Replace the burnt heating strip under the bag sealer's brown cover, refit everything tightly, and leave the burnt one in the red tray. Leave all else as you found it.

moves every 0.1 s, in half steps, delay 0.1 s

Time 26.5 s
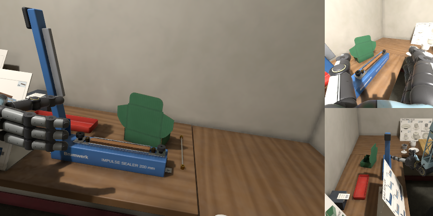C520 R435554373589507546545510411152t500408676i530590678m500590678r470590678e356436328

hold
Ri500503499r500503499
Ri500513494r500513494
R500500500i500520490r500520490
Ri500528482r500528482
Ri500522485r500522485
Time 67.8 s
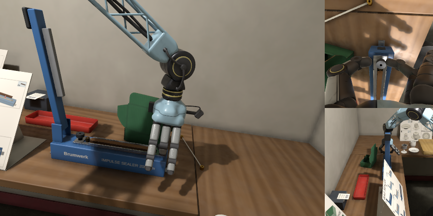C520 R507584399500600502490502401033t500470658i530624657m500526660r470625657e418455357

R500502497497500500500m500499500
Rm500502501
Rm500503501
Rm500503501
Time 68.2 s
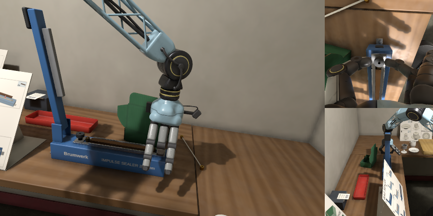C520 R506584398500600500489500401032t500470658i530624657m500525659r470625657e416456358

hold
hold
hold
R488500502
R478498508503500500500
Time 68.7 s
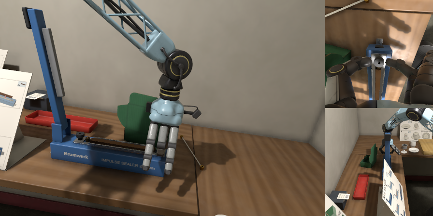C520 R506584398500600500489500401034t500470658i530624657m500527660r470625657e416456358

R478496520513500500500
R489494527522500498500
R511496517517500499500
R531496503
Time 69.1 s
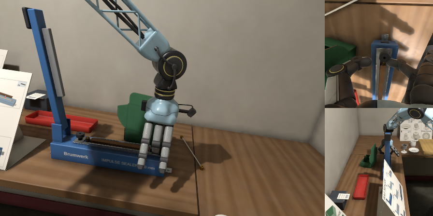C520 R503584402501600510489510401038t500470658i530624657m500531661r470625657e415452356

R547500501
R552502497499500498500m500491498
R529506472488500502500m500489497
R503506446478500502500m500490497e490520516
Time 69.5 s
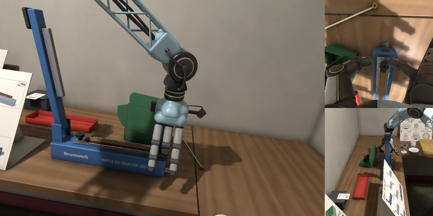C520 R511584401501600510489510401037t500470658i530624657m500530661r470625657e420453355

R479502458483500501500m500498499e472512513
R463502489m500501501
R454500504t500501500m500503501
R453500502500498500500
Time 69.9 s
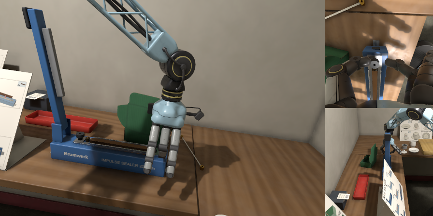C520 R506584395500600501489501401036t500467659i530624657m500526660r470625657e417455357

R472498525510498500500t500505499
R499496552522500498500t500505498
R523496541517500499500t500502499
R533500506
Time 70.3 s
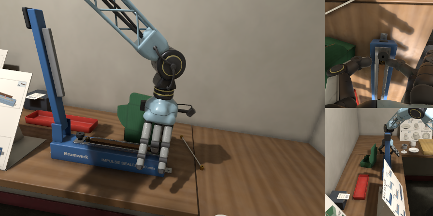C520 R502584402501600510489510401035t500471658i530624657m500529660r470625657e414452355

R527502483490500500500t500499500
R515506475478504502500m500493499
R501506482481522502500m500494499
R500502490493548501500m500498500
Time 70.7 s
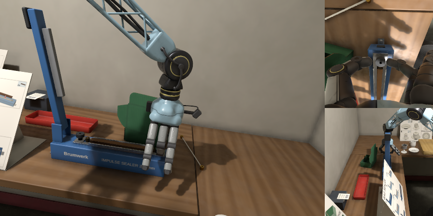C520 R506584398500600501486501401034t500471657i530624657m500528660r470625657e417455357

R500500497498570501500e475528523
R500500500500582500500m500501500
R498502501499572498500
R500500500500554500500t500501500m500499500
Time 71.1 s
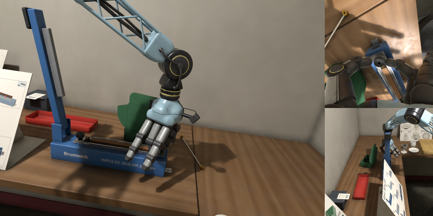C520 R506584398500600500439500421034t500470658i530624657m500527660r470625657e412460362

R502500499500530500500t500504500m500495500
R500500500t500508500m500491500
Rt500510500m500489500
Rt500503500m500499499
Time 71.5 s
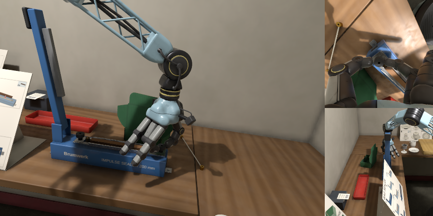C520 R506584398500600500425500433025t500475658i530624657m500523661r470625657e410463363

Rt500499499i500499501m500496497r500499501
Rt500501497i500495504m500491494r500495504
Rt500504496i500491507m500486493r500491507
Rt500505497i500492507m500488494r500492507
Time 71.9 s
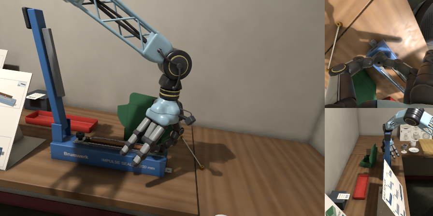C520 R506584398500600500426500433023t500475657i530621660m500522660r470621660e410463363

R501498502500482500500t500507497i500492506m500486494r500492506
R501498502500458500500t500507498i500492506r500492506
R503498500500434500500i500492505r500492505
R503498500501416502500i500492505r500492505e526476481
